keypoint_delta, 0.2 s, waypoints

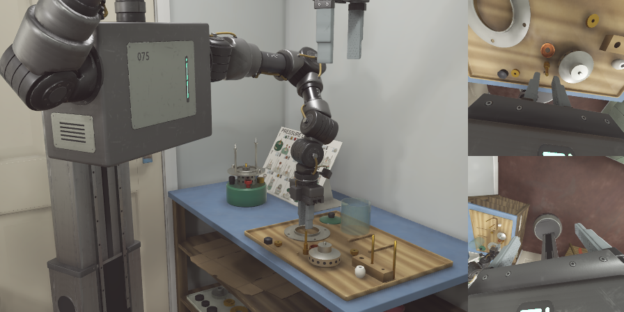R 158 32 784, 0 100 0, -53 0 -85, 110. L 198 538 1411, 0 100 0, 42 1 -91, 25. Base. Camera 639, 0 23 97, 100 2 0

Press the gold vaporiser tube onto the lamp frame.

R500500501 L500503499500500500500501500
